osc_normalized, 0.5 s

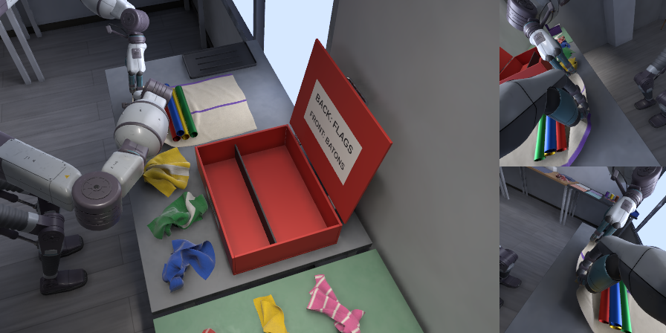R 573 -33 105, -20 2 -98, -1 100 2, 0, tips 22 54 151, 32 70 154, 6 68 153. L 575 163 105, -20 -1 -98, 1 100 -2, 0, tips 23 -55 151, 31 -71 154, 6 -67 153. Base. Camera 584 -1239 1254, 20 59 -78, 95 -32 0

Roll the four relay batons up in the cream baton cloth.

[0.303, -0.001, 0.150, -0.002, 0.213, 0.001, 1.00, 0.000, 0.000, 0.000, 0.000, 0.000, 0.000, 0.000, 0.000, 0.000, 0.299, 0.000, 0.154, 0.010, 0.216, -0.001, 1.00, 0.000, 0.000, 0.000, 0.000, 0.000, 0.000, 0.000, 0.000, 0.000, 0.000, 0.000, 0.000]
